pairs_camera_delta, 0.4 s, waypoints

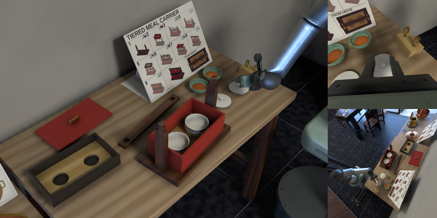R 334 -128 1643, -27 -9 96, 94 -21 25, 36. Base. Camera 1849, 1 -74 -67

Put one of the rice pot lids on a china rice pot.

position x=-5 y=+20 z=+32 rotation rx=-0.4 ry=+0.3 rz=+0.2 | base forward=+0 left=+0 turn_left=+0.0
